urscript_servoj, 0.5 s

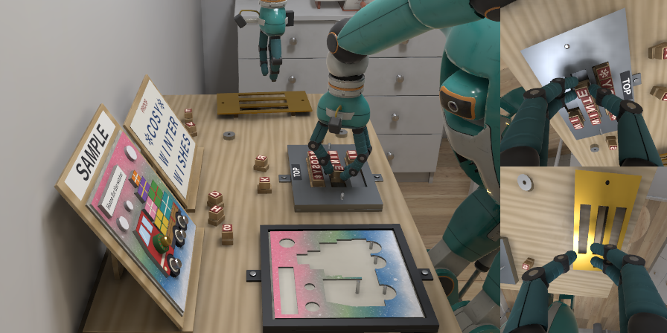R joints 129 83 -96 112 108 -82 144, 469 -253 954, 1 0 -100, -1 -100 0, 20, tips 0 -19 146, 12 18 147, -12 18 147. L joints 143 57 -116 118 -70 59 44, 430 99 893, 2 -1 -100, 84 -55 2, 15, tips 0 16 146, 12 -16 146, -12 -17 146. Torso joints 398. Base. Camera 759 965 1408, -17 -86 -49, -98 20 -1
servoj([2.2599, 1.4535, -1.6757, 1.9613, 1.8887, -1.4379, 2.5146]) # right
rq_move(215) # right
set_thumb([0.000, -0.019, 0.146]) # right
set_index([0.012, 0.018, 0.147]) # right
set_middle([-0.012, 0.018, 0.147]) # right
servoj([2.4982, 0.9973, -2.0169, 2.0639, -1.2216, 1.0273, 0.7667]) # left
rq_move(224) # left
set_thumb([0.000, 0.016, 0.146]) # left
set_index([0.012, -0.016, 0.146]) # left
set_middle([-0.012, -0.017, 0.146]) # left
set_torso([0.398])
set_base([0.000, 0.000, 0.0000])

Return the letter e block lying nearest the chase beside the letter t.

rq_move(214) # right
set_thumb([0.000, -0.020, 0.146]) # right
set_index([0.012, 0.019, 0.147]) # right
set_middle([-0.012, 0.018, 0.146]) # right
servoj([2.4670, 0.9668, -2.0033, 2.0050, -1.1632, 1.0618, 0.7158]) # left
rq_move(229) # left
set_thumb([0.000, 0.014, 0.145]) # left
set_middle([-0.012, -0.016, 0.146]) # left
set_base([0.000, 0.000, -0.0001])
